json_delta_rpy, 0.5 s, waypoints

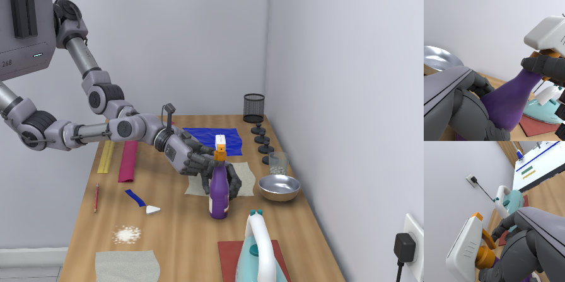R 779 -13 162, 78 55 -29, 54 -83 -12, 28, tips 16 16 124, 23 74 125, 5 44 64, -12 41 57, -27 38 52. L 782 3 70, 47 -81 -34, -87 -49 -3, 45, tips 15 -15 124, 23 -75 126, 5 -75 126, -13 -75 121, -33 -70 109. Base. Camera 1440 -1183 767, -46 80 -38, 86 51 1

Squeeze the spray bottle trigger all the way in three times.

{"right": {"position": {"x": 1.5, "y": -2.4, "z": 2.0}, "rotation": {"roll": -0.6, "pitch": -0.5, "yaw": -0.3}, "grip": 0.37, "thumb": {"thumb_x": -0.1, "thumb_y": -6.5, "thumb_z": 0.2}, "index": {"index_x": 0.7, "index_y": 6.9, "index_z": 0.5}, "middle": {"middle_x": 0.0, "middle_y": -0.1, "middle_z": 4.0}, "ring": {"ring_x": 0.0, "ring_y": -0.9, "ring_z": 3.5}, "little": {"little_x": 0.0, "little_y": -0.1, "little_z": 2.9}}, "left": {"position": {"x": -0.2, "y": 1.9, "z": -0.3}, "rotation": {"roll": 0.1, "pitch": 0.0, "yaw": 0.2}, "grip": 0.31, "thumb": {"thumb_x": 1.2, "thumb_y": -23.0, "thumb_z": -4.1}, "index": {"index_x": -1.0, "index_y": 12.5, "index_z": -2.0}, "middle": {"middle_x": 0.0, "middle_y": 6.4, "middle_z": -1.4}, "ring": {"ring_x": -0.1, "ring_y": 1.3, "ring_z": -0.4}, "little": {"little_x": 0.0, "little_y": 0.8, "little_z": -0.1}}}
